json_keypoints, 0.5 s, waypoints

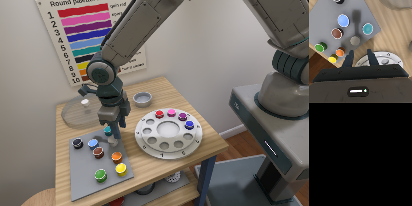R 608 -9 886, 0 0 -100, -34 -94 0, 40. Base. Camera 531 412 1317, -8 -78 -63, -99 15 -6
{"arm": {"points": [607.5, -9.3, 1006.4, 617.9, 19.2, 886.5, 597.4, -37.0, 886.3]}, "base": [0.0, 0.0, 0.000]}

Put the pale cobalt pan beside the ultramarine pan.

{"arm": {"points": [700.2, -3.3, 999.3, 711.1, 25.1, 879.4, 691.8, -31.5, 879.2]}, "base": [0.0, 0.0, 0.001]}
